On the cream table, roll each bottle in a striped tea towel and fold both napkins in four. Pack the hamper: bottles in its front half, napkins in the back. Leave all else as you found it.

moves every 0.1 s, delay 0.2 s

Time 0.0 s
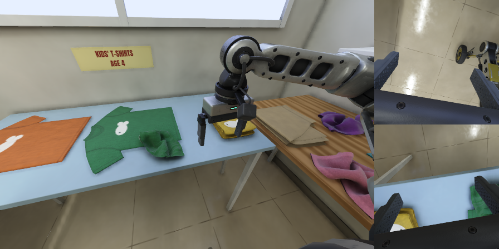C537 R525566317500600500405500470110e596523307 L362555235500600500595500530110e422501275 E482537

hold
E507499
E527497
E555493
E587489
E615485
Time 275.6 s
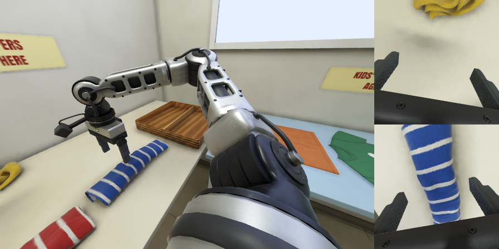C529 R430578319499600501406499535094e496513347 L360563272468594512536500593110e413519203 E429528

hold
hold
hold
hold
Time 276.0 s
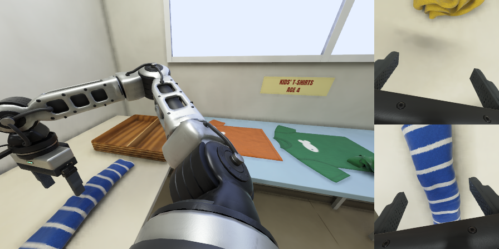C526 R416579307499600500402499521094e478514345 L355564249467594507522500598110e418520190 E421526

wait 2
E508501
E528501
E557502
E589503
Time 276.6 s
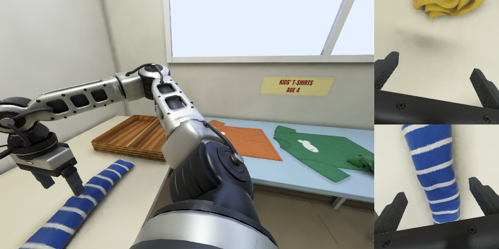C526 R419579310499600500403499524094e482514345 L355564255467594509525500597110e417520193 E423526

E617504
E638505
E650505
E653505
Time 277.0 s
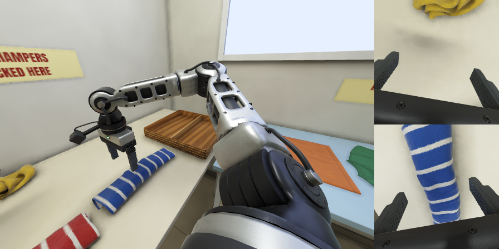C527 R464579338499600501423499564094e536513342 L382564316474594522565500576110e410519233 E449527

E646505
E629505
E604504
E572503
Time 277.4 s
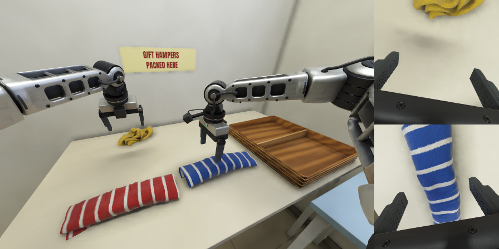C528 R538578337500600501477499597094e598513298 L459563369493594533598500522110e432519286 E486528

hold
hold
hold
hold
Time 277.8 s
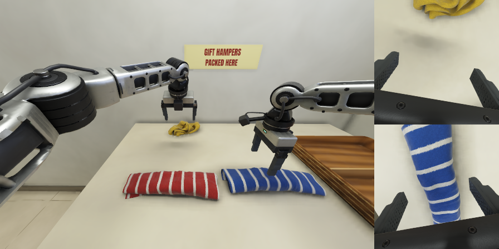C529 R564578325500600501502499600094e612513272 L495563375501594534600500497110e449519301 E500529

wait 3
R500499500 L500499500
R500495500e500494500 L500495500e501492499
R500488500e500488500 L500488500e500486499
R500482500e500483500 L500482500e500482500
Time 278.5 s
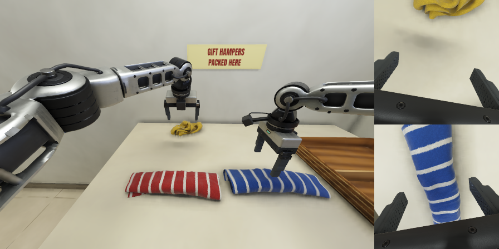C529 R564578324500600501502499600094e612512271 L496563375501594534600500497110e449518301 E500529

R500478500e500480500 L500478500e501480500
R500475500e500478499 L500475500e501478499
R500477500e500479500 L500477500e501479500
R500480500e500480500 L500480500e500479500
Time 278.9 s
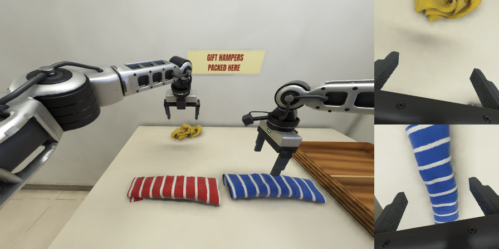C529 R564576325500600501502499600094e612512271 L496561375501594534600500497110e449517301 E500529

R500481500e500480500 L500481500e500480500
R500481500e500480500 L500480500e500481500
R500480500e500480500 L500480500e500480500
R500480500e500480500 L500481501e500480500
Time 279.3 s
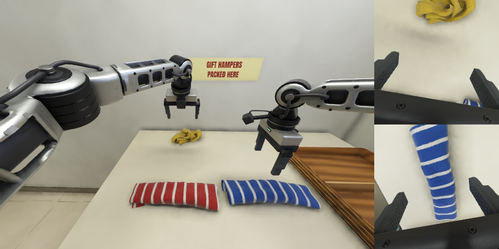C529 R564576325500600501502499600094e612512271 L496561375501594534600500497110e450517301 E500529

R500480500e500480500 L500479500e500479500
R500481500e500480500 L500480500e500480500
R500481500e500480500 L500481500e500481500
R500481500e500481500 L500482500e500481500
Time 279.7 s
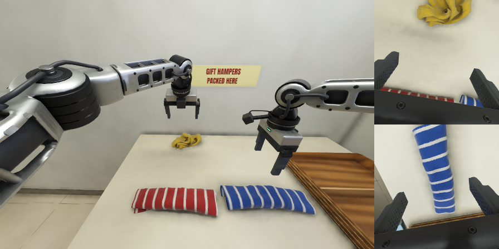C529 R564576325500600501502499600094e612512271 L496561375501594534600500497110e450517301 E500529

R500481500e500481500 L500482500e500481500
R500484500e500482500 L500484500e499482501
R500490500e500485501 L500489500e498486501
hold
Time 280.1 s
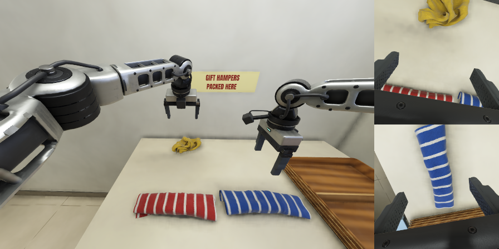C529 R564577325500600501502499600094e612512271 L496562375501594534600500497110e450518301 E500529

hold
hold
hold
hold
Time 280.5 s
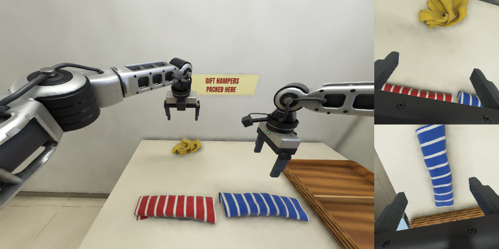C529 R564578325500600501502499600094e612513271 L496563375501594534600500497110e449518301 E500529

R500499500 B499500500
B492500500
B480500500
B467500499
B456500499
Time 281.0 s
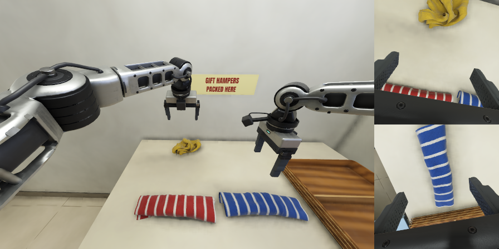C529 R564578324500600500502500600094e612512269 L496563375501594534600500497110e449518299 E500529

B447500499
B442500499
B439500499
B439500499
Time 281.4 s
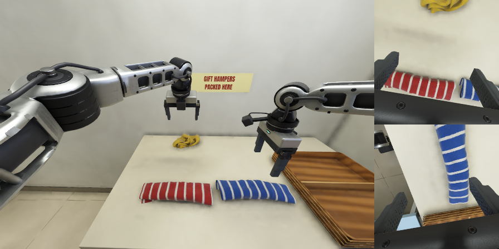C529 R564578324500600501502499600094e612512268 L496563375501594534600500497110e449518297 E500529

B442500499
B449500499
B458500499
B468500500
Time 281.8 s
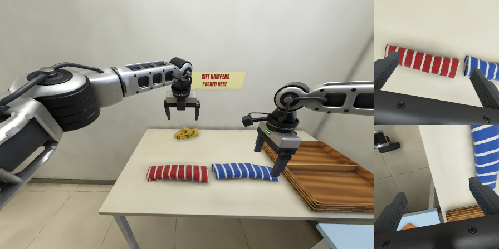C529 R564578325500600501502499600094e612513269 L496563375501594534600500497110e449518299 E500529

B480500500
hold
B500500504
B502500510
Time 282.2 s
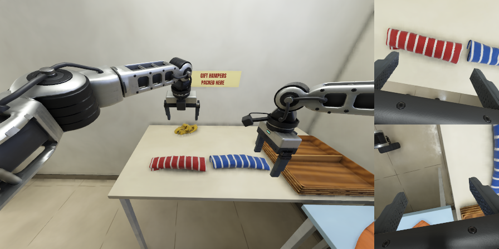C529 R564578325500600501502499600094e612513272 L496563375501594534600500497110e449518302 E500529

B501500517
B500500524
R499500500 L499500500 B499500531
B499500538
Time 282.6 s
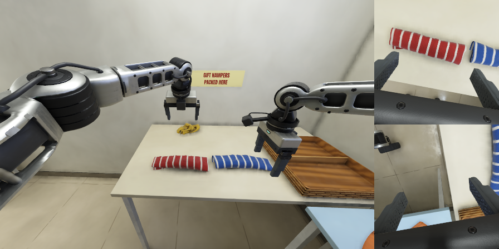C529 R564578325500600501502499600094e611513273 L496563375501594534600500497110e448518301 E500529

B499500544
L499500500 B500500549
B500500554
R499500501 L499500500 B500500559
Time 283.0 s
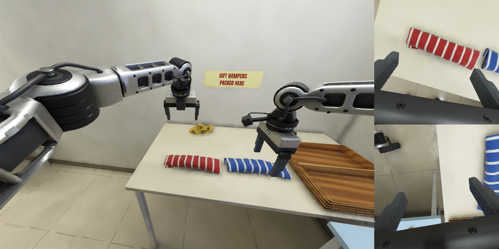C529 R564578325500600501502499600094e611512274 L496563375501594534600500497110e447518300 E500529

B500500564
B500500569
B500500572
B500500575
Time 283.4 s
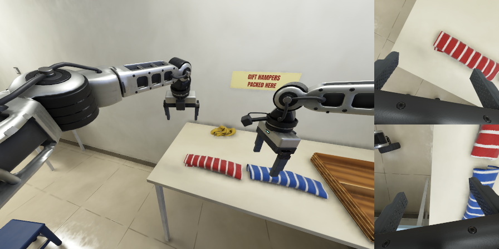C529 R564578325500600501502499600094e610512275 L495563375501594534600500497110e446518300 E500529

B500500578
B500500580
L499500500 B500500582
B500500583
